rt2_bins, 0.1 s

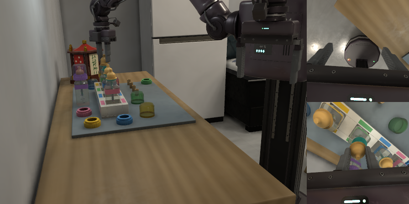R 345 -631 190, 1 0 -100, -10 100 0, 31. L 501 104 230, 0 0 -100, 0 -100 0, 110. Base. Camera 1180 332 384, -73 -61 -30, -63 77 -3

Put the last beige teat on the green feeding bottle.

0 128 128 128 128 128 128 196 128 128 128 128 128 128 0 128 128 128
